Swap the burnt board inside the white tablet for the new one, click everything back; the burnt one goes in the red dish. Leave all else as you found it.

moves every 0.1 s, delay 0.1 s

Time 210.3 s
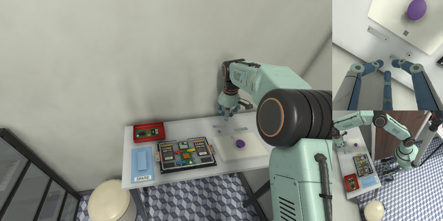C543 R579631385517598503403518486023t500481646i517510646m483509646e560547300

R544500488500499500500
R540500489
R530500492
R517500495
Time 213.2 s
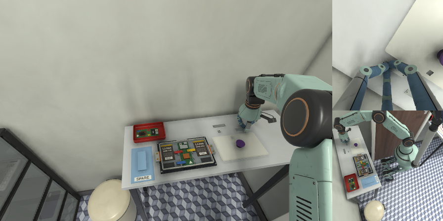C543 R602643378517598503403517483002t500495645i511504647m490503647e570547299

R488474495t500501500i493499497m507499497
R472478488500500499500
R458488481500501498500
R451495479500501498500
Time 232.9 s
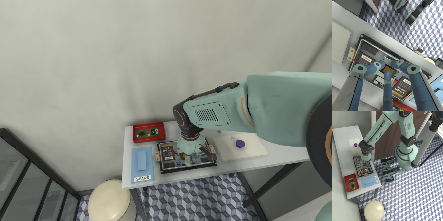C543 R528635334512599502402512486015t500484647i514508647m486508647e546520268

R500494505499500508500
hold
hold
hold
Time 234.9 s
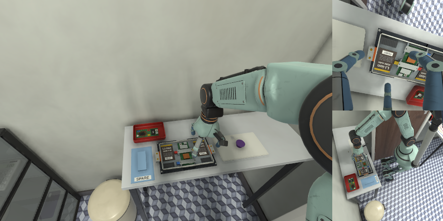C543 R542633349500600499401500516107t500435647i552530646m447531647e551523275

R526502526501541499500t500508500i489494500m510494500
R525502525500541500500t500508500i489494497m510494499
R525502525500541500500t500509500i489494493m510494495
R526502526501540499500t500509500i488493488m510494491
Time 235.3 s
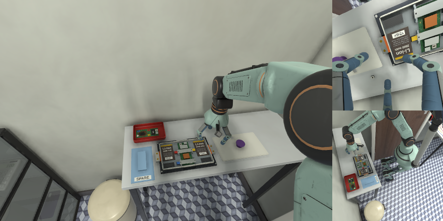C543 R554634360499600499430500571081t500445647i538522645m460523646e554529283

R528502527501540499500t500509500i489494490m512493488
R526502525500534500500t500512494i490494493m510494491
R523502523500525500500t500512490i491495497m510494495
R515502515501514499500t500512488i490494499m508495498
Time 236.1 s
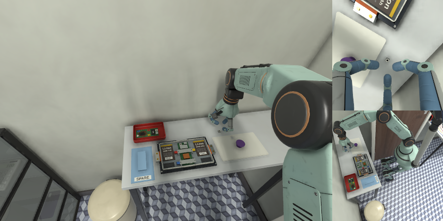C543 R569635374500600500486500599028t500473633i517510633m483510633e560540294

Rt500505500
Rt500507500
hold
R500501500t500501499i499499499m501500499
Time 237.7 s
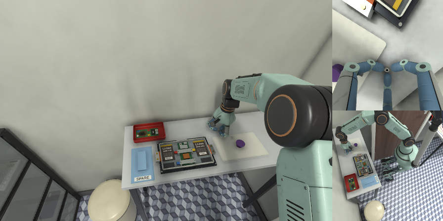C543 R569646374500600500483500598018t500483632i515508633m485508632e560544297

Rt500502500i498499500m502499500
Rt500505500i496498500m504498500
Ri496498500m504498500
Rt500504500i495498500m504498500
Rt500504500i495497500m504498500
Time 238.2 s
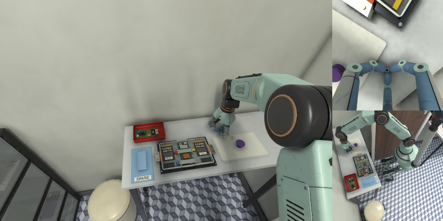C543 R569646374500600500483500598010t500487632i512507633m488507633e560544297

Rt500504500m504498500
Rt500501499i498498498m502499498
Rt500503497i495497495m505497495
hold
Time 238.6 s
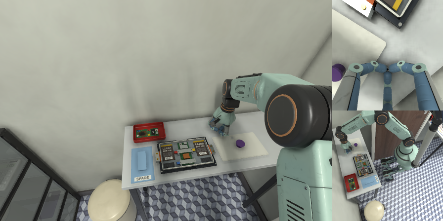C543 R569646374500600500483500598008t500488633i510506634m489506633e560544297

R500499500
R500496500
R497486499
R492476497
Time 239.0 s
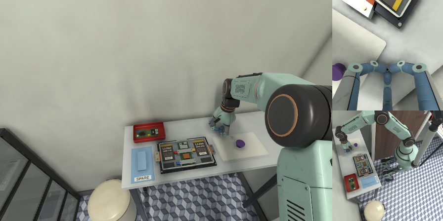C543 R569645374500600500483500599008t500488633i510506633m489506633e560543297

R478477491500501500500
R462486484500502500500
R452495481499502500500
R450499480499502500500
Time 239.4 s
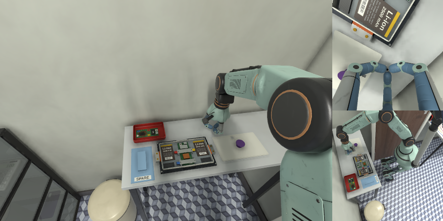C543 R556637369500600500485500599008t500488633i510506633m489506633e556537292

R451500480500502500500
R451499480500502501500
R453500481500502501500
R451501481
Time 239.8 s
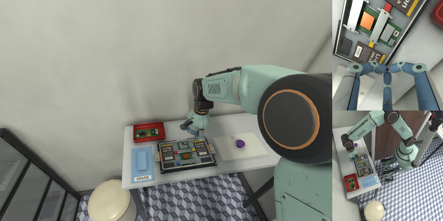C543 R535637361500600500488500599008t500488633i510506633m489506633e548532287

R461505485
R476511490
R488510495
R496504499
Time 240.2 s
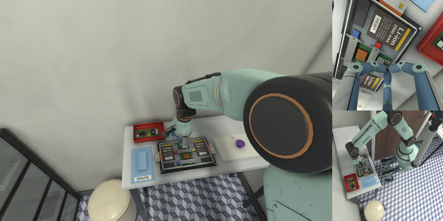C543 R520640355500600500488500599008t500488633i510506633m489506633e542531284

hold
R500500500
hold
R500505499
R500511499
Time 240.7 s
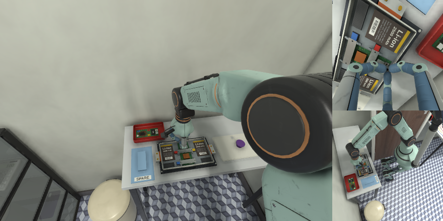C543 R519641355500600500488500599008t500488633i510506633m489506633e542532285

R500510500
hold
hold
Rt500502498i497498498m504499498
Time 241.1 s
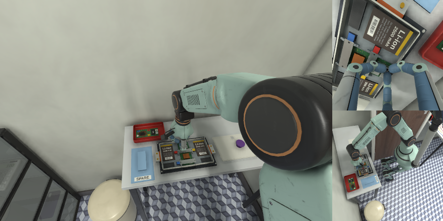C543 R519643355500600500488500599008t500488633i510506632m489506633e541533286

Rt500501500i499500500m501500500
Rt500498500i501501500m499501500
Rt500497500i503502500m497502500
hold
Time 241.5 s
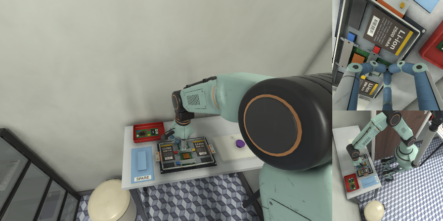C543 R519643355500600500488500599008t500487632i510506632m489506632e541533286

hold
R500500500t500498501
R500497500
R500494500m498501501
R500495500m499501500
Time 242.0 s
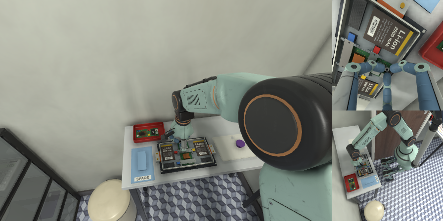C543 R519643355500600500488500599014t500485633i512508632m487507632e542532286

Rm501500500
Rm501500500
hold
Rt500506500i496498501m504498500
R500499500
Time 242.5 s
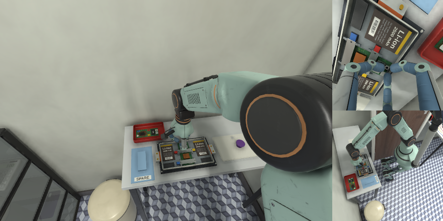C543 R519642355500600500488500599014t500484633i513508632m487507633e542532285

R500499499500499500500t500505499i496497500m505498500
R500500499500498500500t500505500i495497500m505498500
R500502499t500505500i495497500m505497500
R500502500500499500500t500505500i495497500m504497500
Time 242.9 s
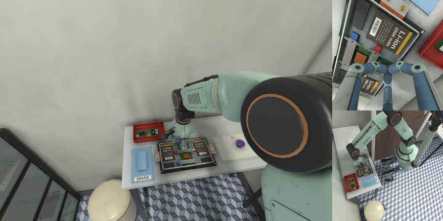C543 R519642355500600500487500599001t500492633i507505633m492505633e542532285

R500502500t500503498i496497497m504497497
Rt500504497i495497496m505497496
R500502500i495497496
R500504500
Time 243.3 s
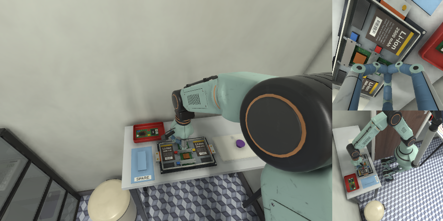C543 R519643354500600500486500599000t500493633i506504634m493504634e542532285

R500505500
R500507500t500510493i488492490m512493490
R500509500t500518485i477486476m523486477
R501511500t500525476i471483462m530482463
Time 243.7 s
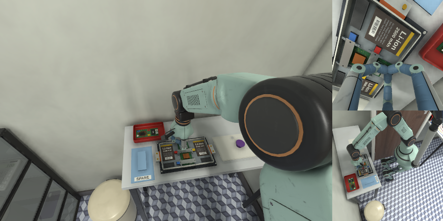C543 R519644355500600501486499599000t500494632i506504632m494504632e541532286

R501512499t500523478i471483464m528483465
R500514499t500523479i471483465m528483466
R500515499
R501516500
hold
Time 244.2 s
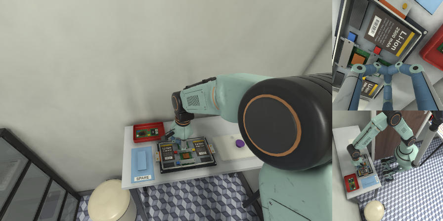C543 R519644355500600501486499599000t500495631i505504631m494504631e541533287

hold
R500508499499493500500t500522481i473484468m527484469
R500500499499485499500t500509491i485490483m515491484
R501495500499474500500t500488500i507504497m493504497
R501491500499465500500t500474503i522512501m479512501
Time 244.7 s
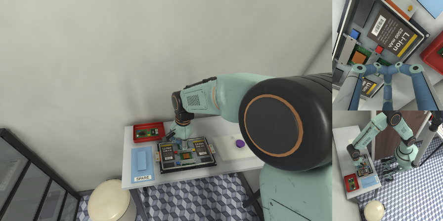C543 R519643354500600500476500597000t500495631i505504632m494504631e541532285

R500489499500462500500t500475504m479513503
R499490500500463500500t500484503i516509503
R500490500500463500500t500494500
R501490499500461500500
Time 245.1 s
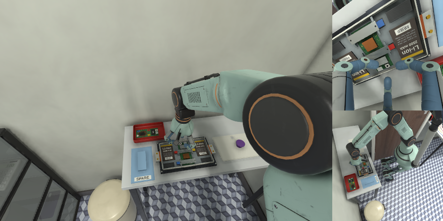C543 R519639354500600500428500570043t500469634i525514632m475515632e542531284

R501490498500461500500t500500499m499500500
R501491498500462500500
R502491496499463500500
R504491494499466500500
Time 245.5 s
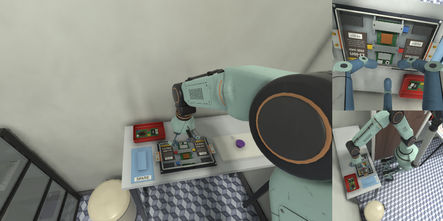C543 R520635354500600500402500518048t500468633i528516633m473516632e543529282

R503494496500480500500
R501498498500493500500
hold
hold
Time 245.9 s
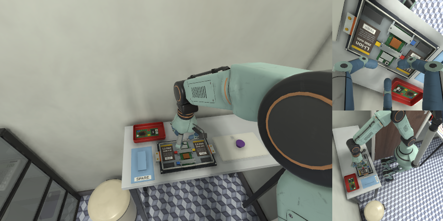C543 R521632352500600500401500485048t500468633i528516633m473516632e543527280

R511500501
R523500501
R535500502
R544500502
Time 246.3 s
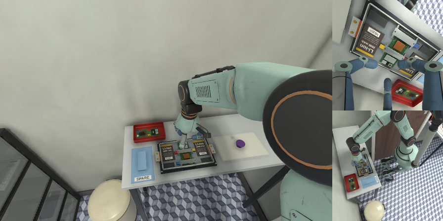C543 R526632352500600500401500485048t500468633i528516633m473516632e545527279

R547500502
R548500502
R548500502500500500500
R549500502
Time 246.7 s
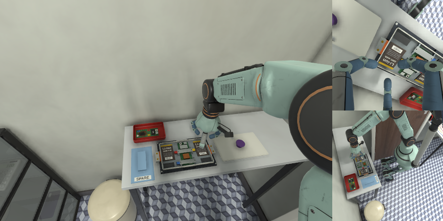C543 R546632353500600500401500485048t500468633i528516633m473516632e552525278

R549500502
R548500502
R547500502
R546500502
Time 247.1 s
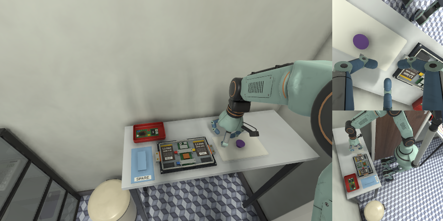C543 R568632353499600500401499485048t500468633i528516633m473516632e559526279

R539500501
R530500501
R516500501
hold
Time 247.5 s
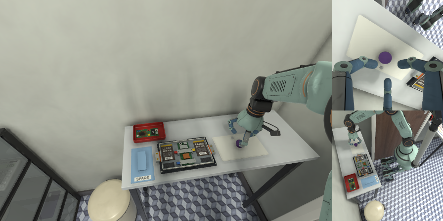C543 R585632354500600500401500485048t500468633i528516633m473516632e565528280

R500500500500499500500
hold
hold
R500515499
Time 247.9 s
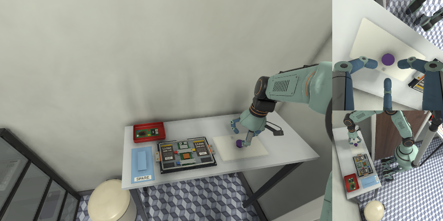C543 R586632354500600500401500484048t500468633i528516633m473516632e565528281

R500530497
R500533498500501500500
R500527499
R500515499
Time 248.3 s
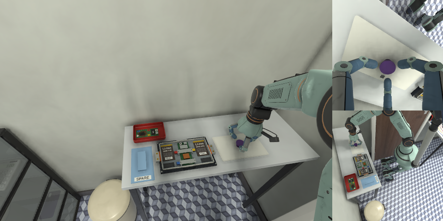C543 R586642353500600500401500485048t500468633i528516633m473516632e566531284

hold
hold
hold
Rt500505500i495497500m505497500
Rt500512500i490494500m510494500
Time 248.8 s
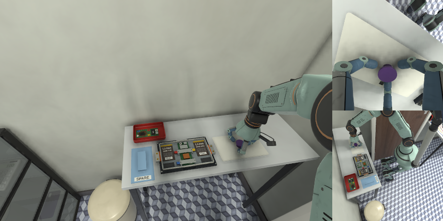C543 R586646353500600500401500485048t500468633i528516633m473516632e567532286

Ri489494500m510494500
Rt500512500i489494500m510494500
Rt500502498i497498498m503498498
Rt500504496i494496495m506496495
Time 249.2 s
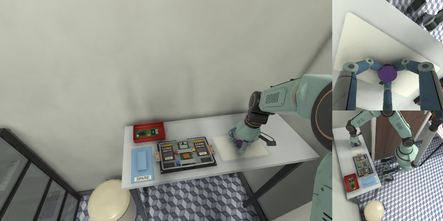C543 R586646353500600500401500485024t500480633i517510633m483510633e567532285

Rt500507494i490494491m511494491
Ri489494492
Ri490495493
R500498500
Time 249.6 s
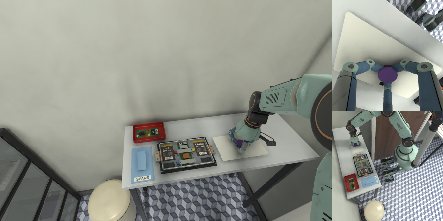C543 R586646353500600500401500485021t500481631i516509631m484509631e567532285

R499493500
R496482500
R491474499
R475478496
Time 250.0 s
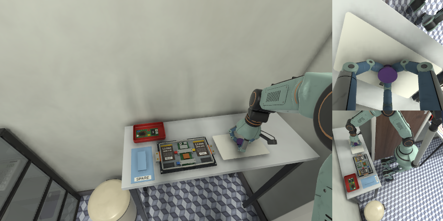C543 R585642353500600500401500485021t500482631i516509631m484509631e566531284

R458486494
R449494493
R448498492
R450500492500499500500
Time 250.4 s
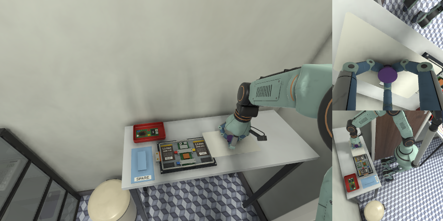C543 R569635351500600500401500485021t500482631i516509631m484509631e560526278

R449500493
R448500492
R449500492
R450500493
